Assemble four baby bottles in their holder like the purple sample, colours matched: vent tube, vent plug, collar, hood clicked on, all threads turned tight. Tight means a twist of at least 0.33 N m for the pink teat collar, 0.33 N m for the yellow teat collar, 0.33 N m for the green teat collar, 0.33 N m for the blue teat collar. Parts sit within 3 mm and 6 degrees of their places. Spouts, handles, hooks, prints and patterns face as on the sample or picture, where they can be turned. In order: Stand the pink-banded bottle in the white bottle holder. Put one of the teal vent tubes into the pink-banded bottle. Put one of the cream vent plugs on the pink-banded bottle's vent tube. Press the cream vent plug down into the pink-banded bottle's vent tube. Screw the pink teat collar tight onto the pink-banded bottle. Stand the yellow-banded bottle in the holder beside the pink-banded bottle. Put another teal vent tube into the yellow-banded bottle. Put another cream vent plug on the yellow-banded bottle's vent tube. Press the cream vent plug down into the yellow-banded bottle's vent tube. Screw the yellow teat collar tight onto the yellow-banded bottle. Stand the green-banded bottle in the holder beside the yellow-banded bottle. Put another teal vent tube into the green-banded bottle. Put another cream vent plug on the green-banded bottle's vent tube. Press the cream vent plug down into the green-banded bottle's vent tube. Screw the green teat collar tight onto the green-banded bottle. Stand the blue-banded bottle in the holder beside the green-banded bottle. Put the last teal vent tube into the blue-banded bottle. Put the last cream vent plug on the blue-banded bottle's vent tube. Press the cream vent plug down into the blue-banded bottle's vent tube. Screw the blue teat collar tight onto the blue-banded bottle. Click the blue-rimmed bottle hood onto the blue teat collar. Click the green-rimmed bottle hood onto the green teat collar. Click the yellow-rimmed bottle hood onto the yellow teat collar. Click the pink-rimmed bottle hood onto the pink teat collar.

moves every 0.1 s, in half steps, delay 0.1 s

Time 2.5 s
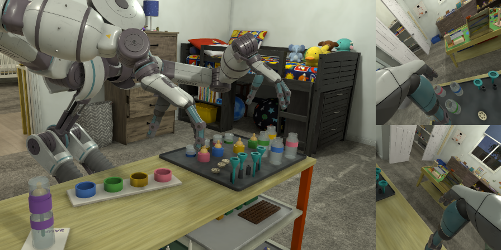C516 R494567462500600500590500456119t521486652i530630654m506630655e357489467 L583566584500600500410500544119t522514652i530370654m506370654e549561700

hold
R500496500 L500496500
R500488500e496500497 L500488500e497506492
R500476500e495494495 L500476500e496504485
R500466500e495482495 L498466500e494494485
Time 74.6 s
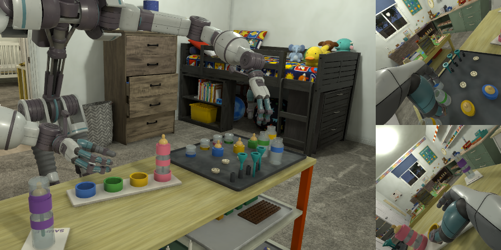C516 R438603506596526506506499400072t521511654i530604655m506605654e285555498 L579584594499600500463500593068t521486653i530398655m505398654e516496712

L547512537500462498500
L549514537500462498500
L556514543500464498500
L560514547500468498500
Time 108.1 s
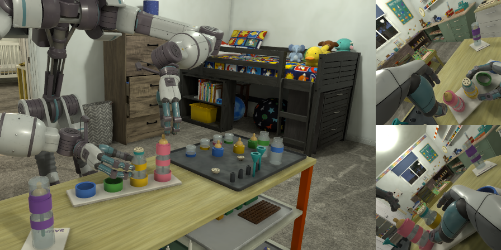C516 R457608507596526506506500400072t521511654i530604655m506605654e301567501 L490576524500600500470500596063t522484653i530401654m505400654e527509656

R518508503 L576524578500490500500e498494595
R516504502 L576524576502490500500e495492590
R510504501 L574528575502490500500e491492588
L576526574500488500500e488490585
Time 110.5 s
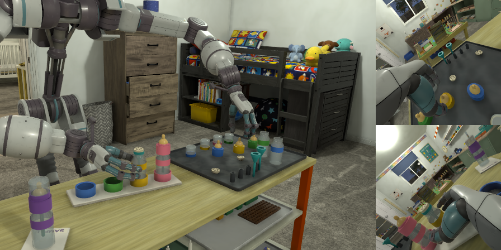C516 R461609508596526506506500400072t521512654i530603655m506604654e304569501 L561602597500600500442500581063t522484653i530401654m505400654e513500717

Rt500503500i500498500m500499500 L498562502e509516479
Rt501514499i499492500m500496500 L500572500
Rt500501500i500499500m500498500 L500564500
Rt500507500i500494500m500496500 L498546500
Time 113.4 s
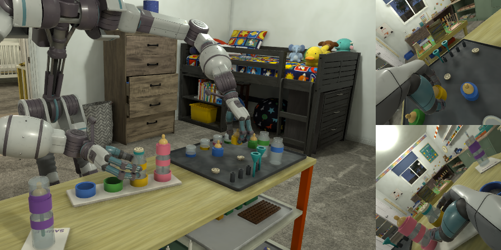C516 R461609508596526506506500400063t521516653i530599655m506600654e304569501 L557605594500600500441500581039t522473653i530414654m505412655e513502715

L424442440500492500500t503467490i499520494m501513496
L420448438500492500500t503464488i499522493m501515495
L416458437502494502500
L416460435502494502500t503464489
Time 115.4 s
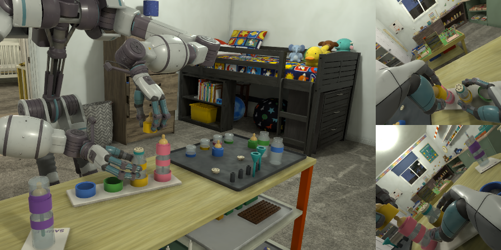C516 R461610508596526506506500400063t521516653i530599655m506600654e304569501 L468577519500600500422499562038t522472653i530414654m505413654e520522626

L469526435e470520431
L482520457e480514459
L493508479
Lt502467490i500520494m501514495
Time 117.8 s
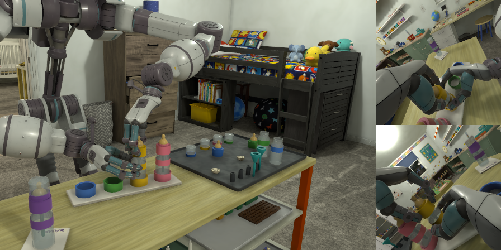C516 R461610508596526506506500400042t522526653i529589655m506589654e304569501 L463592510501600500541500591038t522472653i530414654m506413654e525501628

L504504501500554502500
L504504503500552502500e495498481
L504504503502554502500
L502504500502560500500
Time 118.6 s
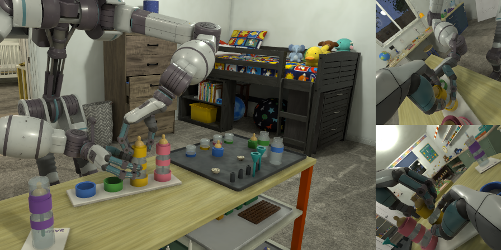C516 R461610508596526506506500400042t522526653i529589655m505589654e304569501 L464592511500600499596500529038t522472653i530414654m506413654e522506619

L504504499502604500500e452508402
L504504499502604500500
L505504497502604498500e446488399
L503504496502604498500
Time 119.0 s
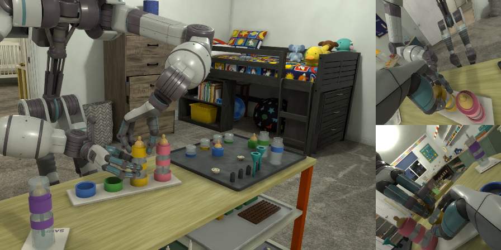C516 R461610508596526506506500400042t522526653i529588655m505589654e304568502 L465592511499600499590500456038t522472653i530414654m506413654e513509601

L503502496503606496500e446478413
L503502496503596496500
L501502496502576498500e463478448
L500502498502550498500
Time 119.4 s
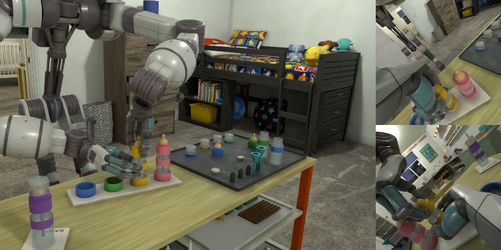C516 R461610508596526506506500400042t522526653i529588655m505589654e304569501 L465592510499600499534500406038t522472653i530414654m506413654e502504583

L502502498500524498500
hold
hold
hold
Lt501479495i499512497m500508498
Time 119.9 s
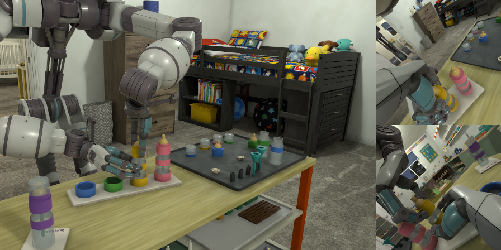C516 R461610508596526506506500400042t522526653i529588655m505589654e304568501 L465592510500600500524500403038t522472653i530414654m506413654e500503581

Lt500498500i500501500m500501500
L500502500500498500500t500501500i500499500m500499500
hold
Rt502536489i500477493m501489497 L500502500500498500500t500500499i500499500m500499500
L500502500500496500500t500501500
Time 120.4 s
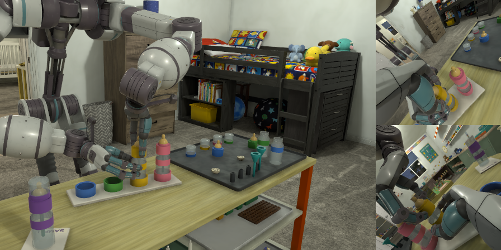C516 R461610508596526506506500400042t522526653i529588655m506589654e304568501 L465592510500600500525500403043t522475653i530412654m505411654e501503581

L500502500500482500500t500504500i500496500m500496500
L500500500500462500500t500507500i500492500m501492500
L500500502500434500500t500505500i500492500e525514534
L499500504500412500500t500502500i500496500m500497500
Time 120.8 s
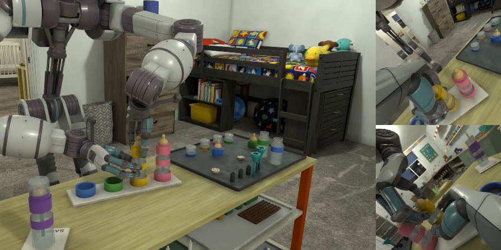C516 R461610508596526506506500400042t521526653i530588655m506589654e304568501 L465592510501600500551500414055t522480653i530405654m506404655e503506585

L499500504500400500500m500501500e548518574
L497502504500396502500t500499500i500501500e552514586
L497500504498396502500
L495500503498396502500e552506601
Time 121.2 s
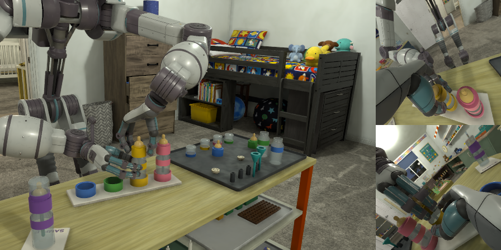C516 R461609508596526506506500400042t521526653i530588654m506589654e304568501 L464593510502600501593499462055t522480653i530404654m506404655e510508596

L496498501497396504500
L496498499497400504500e543484593
L496500501498410502500
L496498499496422501500
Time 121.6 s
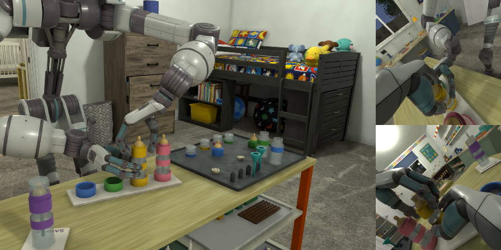C516 R461609508596526506506500400042t521526653i530588654m506589654e304568501 L464593510501600501594499535055t522480653i530405654m506405655e520507615

L496498497496430501500e521452539
L496498497498440502500e514432514
L498498498498448500500
L498500500498452500500e504472511
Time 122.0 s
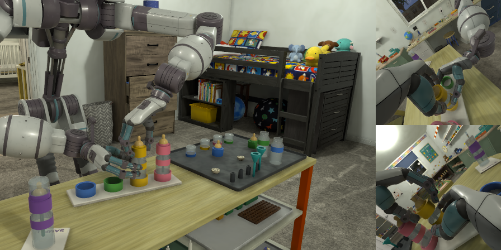C516 R461609508596526506506500400042t521526653i530588654m506589654e304569501 L463593510500600501563499578055t522480653i530405654m506405655e524493622

L496500499498454500500e506520527
L496502501500450500500e504568541
L498502500500444500500e500598544
L502498498498440500500
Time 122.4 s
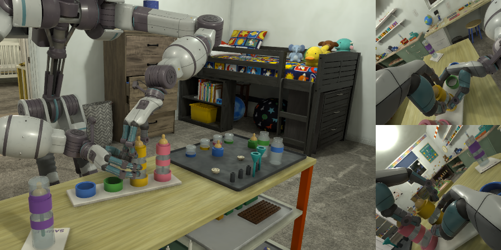C516 R461609508596526506506500400042t521526653i530588654m506589654e304568501 L462592510500600501530499595055t522480653i530405654m506405655e525504629

L501502496498434498500
L501498494498424498500
L499500496500416498500e475568478
L501500496501408496500
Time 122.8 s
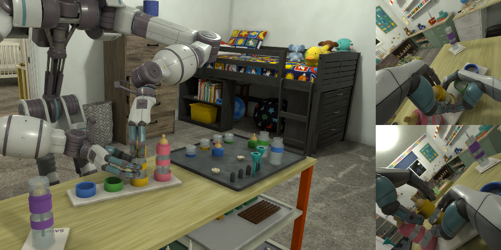C516 R461609508596526506506500400042t521526653i530588654m506589654e304569501 L463592509498600501477499597055t522480653i530405654m506405655e522519630

L501500494501404496500e461560438
L501502496501414496500
L500500498501432496500e464536440
L500502500503460496500
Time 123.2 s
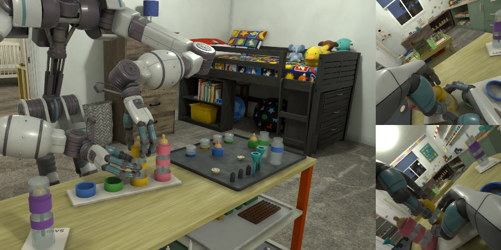C516 R461610508596526506506500400042t521526653i530588654m506589654e304569501 L463592508499600499425499566055t522480653i530405654m506405655e514530619

hold
hold
hold
hold
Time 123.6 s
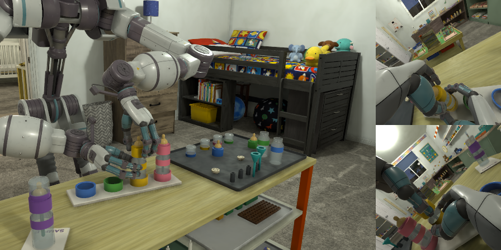C516 R461609508596526506506500400042t521526653i530588654m506589654e304569501 L463592508500600500421500561055t522480653i530405654m506405655e513531616

L498500500500504500500t500497500i500503500m500504500
L500500500500506500500t500495500i500505500m500505500
L500500500500508500500m500505500
L500500500500510500500t500496500i500504500m500505500
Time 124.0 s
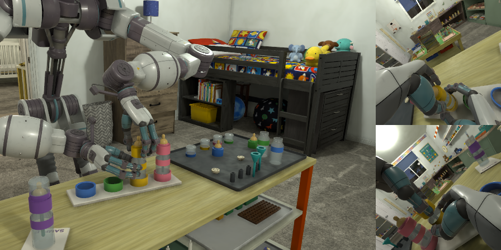C516 R461609508596526506506500400042t521526653i530588654m506589654e304569501 L463592508500600500423500564048t522477653i530408654m506409655e513530617

L500500500500512500500t500501500i500504500m500505500
L500500502500516500500i500504500m500505500
Rt504536489 L500502502500528500500i500504500m500500499e517482525
L500502502500546500500i500504500
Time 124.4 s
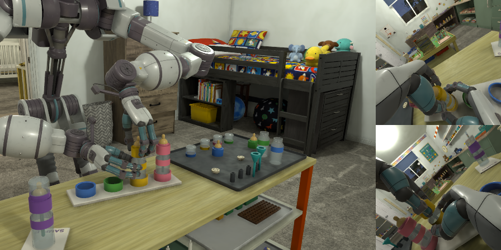C516 R461609508596526506506500400042t521526653i530588654m506589654e304569501 L463592508500600500430500572044t522477653i530413654m506413655e515529619

L499500504500572502500i500504500m500498500e533456551
L499500504500590502500t500487498i500507498m500505499
L501500506499592504500t501473494i499515496m500510498e533436549
L501500504499588504500t503463490i499522493m500513496
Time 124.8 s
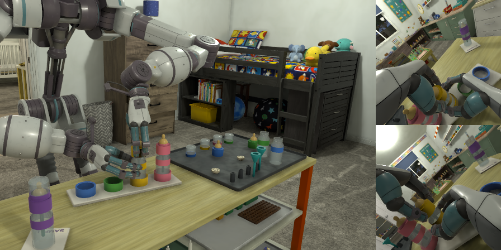C516 R461609508596526506506500400042t522526653i530588654m506589654e304569501 L462593509501600501485499599040t522475653i530415654m506413654e522517630

L502498502499578504500
L502498502499566504500t503465490i500524493m501514496e513438496
L502498502499556504500e509428481
L502498500500552502500
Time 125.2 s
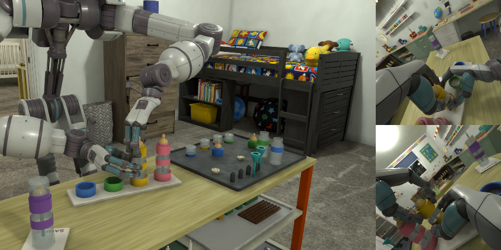C516 R461610508596526506506500400042t522526653i530588654m506589654e304569501 L462593510501600500535500594039t522473653i531415654m506414654e525504629

L504498501500552502500
L504500501500552502500
L504498501502552502500e493500479
L502498500502552502500
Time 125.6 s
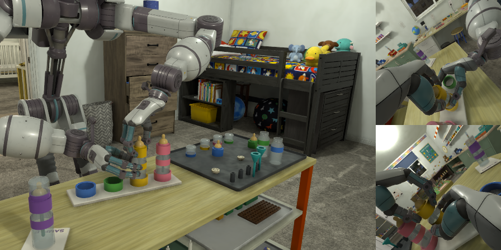C516 R461610508596526506506500400042t522526653i530588654m506589654e304569501 L463593510500600500567500574039t522474653i531415655m506414655e524500625

L502498500500560500500e488530474
L502502502502570500500
L504498501502578500500e477534448
L504500499502590500500
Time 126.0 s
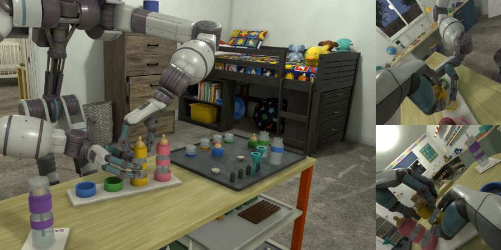C516 R461610508596526506506500400042t522526653i530588654m506589654e304569501 L463593511500600500592500540039t522474653i531415655m506414655e522505621

L504500499502598500500e458514411
L504500499502602500500
L505498497502604498500e448492397
L502500498502606498500
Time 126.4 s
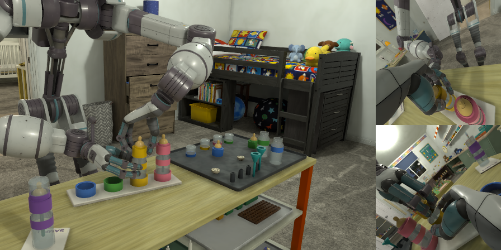C516 R461609508596526506506500400042t522526653i530588654m506589654e304568501 L464593511499600499595501470039t522474653i531415655m506414655e515509605

L503498496503606496500e445478407
L503498494503604496500
L503498494503600496500e452472428
L503500496501582496500
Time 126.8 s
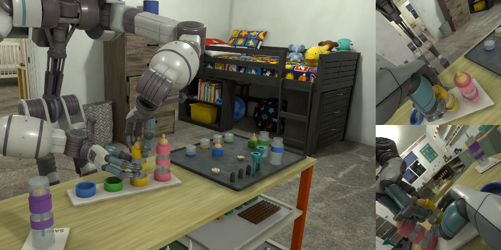C516 R461610508596526506506500400042t523526653i530589654m506589654e304569501 L465593510498600500541500409039t522474653i531415655m506414655e502506583

L503498496501560496500
Rt501536489 L502498498501534496500
hold
hold
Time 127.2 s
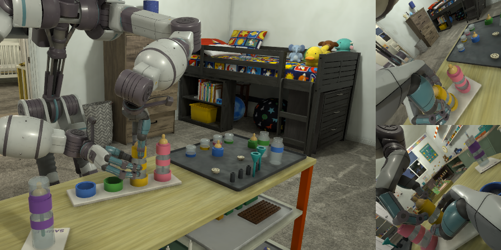C516 R461610508596526506506500400042t523526653i530589654m506589654e304569501 L465593510500600500513500401039t522474653i531416655m506414655e499504579

hold
Lt502482496i499512497m500507498
L500498500500498500500t501500500i500501500m500501500
Lt500501500i500499500m500499500
hold
L500500498500498500500t500500499i500499500m500499500
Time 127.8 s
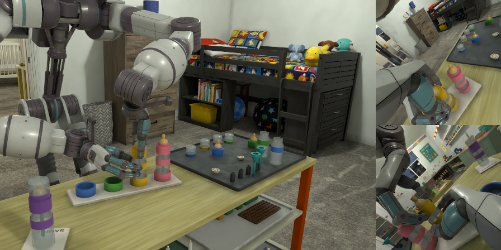C516 R461610508596526506506500400042t523526653i530589654m506589654e304569501 L465593510500600500514500401043t522476653i531413655m506412655e499504579

L500500498500496500500t500501500
L500500500500482500500t500504500i500496500m500496500e503498505
R500500500 L500500502500466500500t500506500i499491499m500492499
L500500502500440500500t500503500m500492499
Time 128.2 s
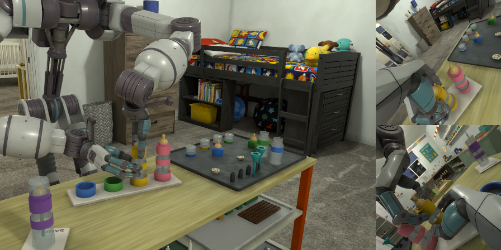C516 R461609508596526506506500400042t522526653i530589654m506589654e304568501 L465593509500600500523500403048t522478653i531411655m506409655e500504581

L499502504500416500500i499496500m500496499e534522547
L501500504500404500500m501500500
L499500504500404502500m500502500e548516574
L497500506498404502500
